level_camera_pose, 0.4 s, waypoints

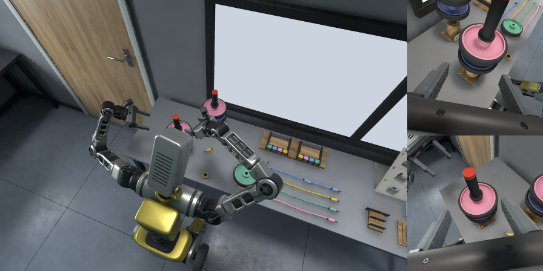R -71 973 662, -56 62 55, 70 0 72, 80. L -325 1069 757, 78 62 7, 9 0 -100, 80. Base. Camera 1386, -2 85 53, 100 2 0
R482743416444562555570500572080 L419767439578562507509500400080 B500500500

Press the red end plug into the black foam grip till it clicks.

done
